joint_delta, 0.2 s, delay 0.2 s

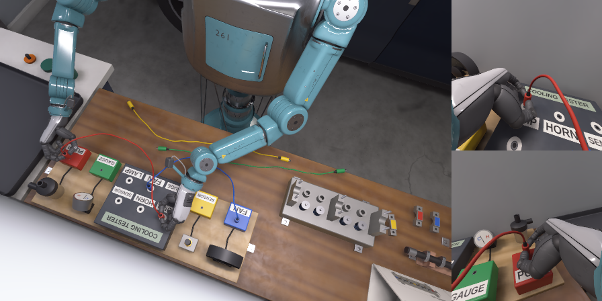R joints 41 64 -67 76 43 0 93, 563 -403 66, 42 63 -65, 84 -54 3, 4, tips 18 33 106, 18 59 108, 6 45 63. L joints 41 -2 -50 61 -19 -41 115, 631 -47 67, 44 -62 -65, -84 -55 -4, 4, tips 18 -33 106, 18 -59 108, 6 -45 62. Torso joints 366. Base. Camera 716 159 927, -38 -11 -92, -35 94 4

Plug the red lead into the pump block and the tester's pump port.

R498490496484498509498496t499502498i501495497m500500500 L514507465480502507541496t500496498i501506497m500501501 B500500500
